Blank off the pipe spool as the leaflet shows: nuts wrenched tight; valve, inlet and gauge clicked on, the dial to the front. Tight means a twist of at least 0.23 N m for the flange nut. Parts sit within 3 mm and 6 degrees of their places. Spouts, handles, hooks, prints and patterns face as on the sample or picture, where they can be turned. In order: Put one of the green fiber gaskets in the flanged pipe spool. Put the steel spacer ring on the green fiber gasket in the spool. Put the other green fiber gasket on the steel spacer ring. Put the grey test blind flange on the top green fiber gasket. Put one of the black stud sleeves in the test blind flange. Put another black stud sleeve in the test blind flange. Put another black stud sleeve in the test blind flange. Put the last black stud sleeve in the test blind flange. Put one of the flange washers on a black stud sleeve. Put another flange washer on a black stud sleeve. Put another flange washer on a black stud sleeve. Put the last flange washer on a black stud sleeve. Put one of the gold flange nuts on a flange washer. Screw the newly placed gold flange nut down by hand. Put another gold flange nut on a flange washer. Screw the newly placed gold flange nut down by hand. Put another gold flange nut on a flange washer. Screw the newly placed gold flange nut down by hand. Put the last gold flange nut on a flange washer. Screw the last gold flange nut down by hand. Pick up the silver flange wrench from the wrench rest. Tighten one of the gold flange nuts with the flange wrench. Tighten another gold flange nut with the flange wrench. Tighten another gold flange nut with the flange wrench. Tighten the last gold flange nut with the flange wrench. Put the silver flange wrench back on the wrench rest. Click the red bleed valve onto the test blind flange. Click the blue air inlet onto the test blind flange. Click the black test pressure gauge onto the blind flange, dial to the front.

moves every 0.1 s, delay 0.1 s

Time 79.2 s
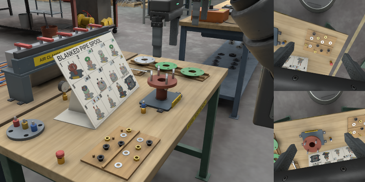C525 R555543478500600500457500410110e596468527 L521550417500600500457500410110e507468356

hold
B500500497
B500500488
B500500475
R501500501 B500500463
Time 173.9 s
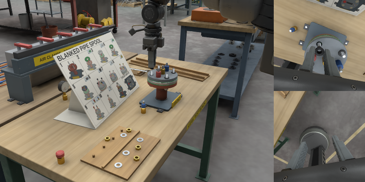C525 R640560545500600500594500535057e699475546 L517595511500600500535500594021e508505454

hold
hold
L500503499
L500506499
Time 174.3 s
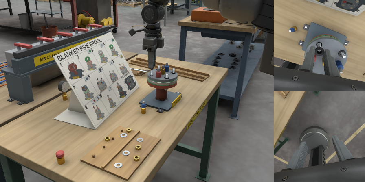C525 R640560545500600500594500535057e699475546 L517595511500600500535500594021e508505454

L500509499
L500510500
L500512500
L500514500
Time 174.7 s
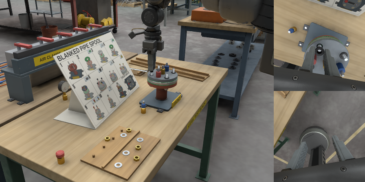C525 R640560545500600500594500535057e699475546 L517599511500600500535500594021e508507454

L500513500
L500510500
L500506500
hold
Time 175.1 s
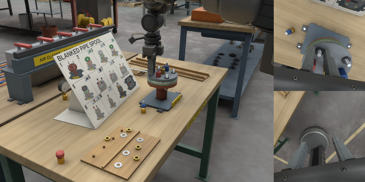C525 R640560545500600500594500535057e699475546 L517604511500600500535500594020e509510455

hold
L501500499500500500510
hold
hold
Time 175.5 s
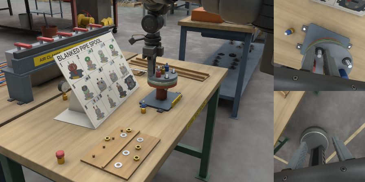C525 R640560545500600500594500535057e699475546 L517604511500600500535500594020e508511455

hold
L500498500
L500489500
L499478500500500500503
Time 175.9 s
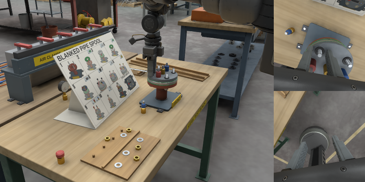C525 R640560545500600500594500535057e699475546 L517604511500600500535500593030e508511455

L498470495500502500500
L495471488500506500500
L490487475500512500500
L485506464500517500500e475494472
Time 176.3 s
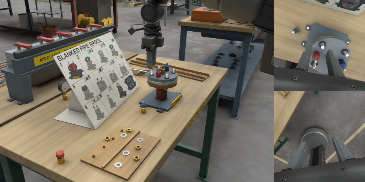C525 R640560545500600500594500535057e699475546 L516593508500600500541500591033e506504452

L481519456500520500500
L480522454500521499500
L480524453500522499500
L481523453500522500500
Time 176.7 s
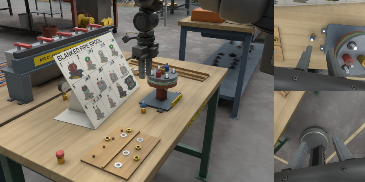C525 R640560545500600500594500535057e699475546 L509600489500600500565500576033e495503438

L481523454500522500500
L481523453500522500500
L480524453500522500500
L480524453500522500500e483517458
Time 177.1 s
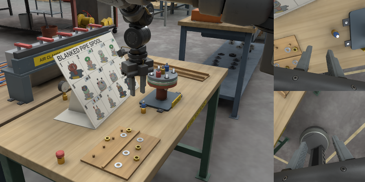C525 R640560545500600500594500535057e699475546 L502610470500600501586500552033e486508422

L480523453500522500500e485519456
Re499500500 L481522454500522500500e487521455
L482522456500521500500e490519458
L484520462500518500500
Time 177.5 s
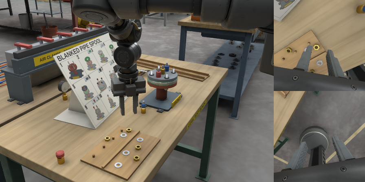C525 R640560545500600500594500535057e699475546 L494619451500600500597500522033e480515404

L490520475500512500500
L496519489500506501500
L499513497
hold
